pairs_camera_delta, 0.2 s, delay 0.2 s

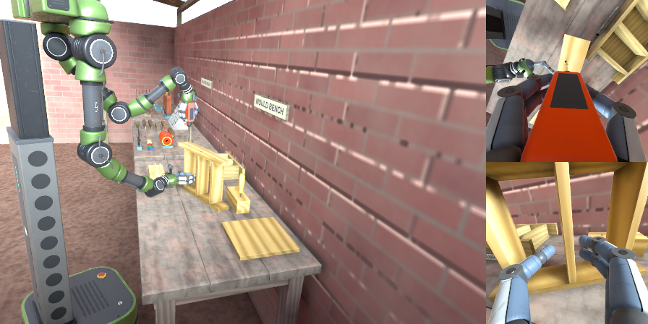R -280 75 1644, 82 -12 56, 56 31 -77, 36, tips 0 -27 145, 12 26 146, -12 26 147. L -292 -237 1673, -6 94 32, 64 -21 73, 35, tips 0 26 144, 12 -26 146, -12 -26 146. Base. Camera 745, 8 -95 -31

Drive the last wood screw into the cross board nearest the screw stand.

R: position x=+1 y=+1 z=+1 rotation rx=-0.1 ry=+0.0 rz=+0.1 grip=+1 thumb thumb_x=+0 thumb_y=+0 thumb_z=+0 index index_x=+0 index_y=+0 index_z=+0 middle middle_x=+0 middle_y=+0 middle_z=+0 | L: position x=-3 y=+16 z=+6 rotation rx=-0.4 ry=-0.3 rz=+1.3 grip=-15 thumb thumb_x=+0 thumb_y=-32 thumb_z=-14 index index_x=+0 index_y=+27 index_z=-9 middle middle_x=+0 middle_y=+26 middle_z=-9
